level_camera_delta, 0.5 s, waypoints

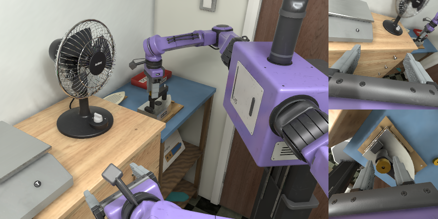R -16 638 1180, 0 100 0, -40 0 92, 42. L -77 455 450, -46 36 81, 80 -22 56, 94. Base. Camera 775, 3 52 85, 100 -5 0

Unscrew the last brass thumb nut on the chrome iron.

R501500500500646500500 L500500500 B500500501
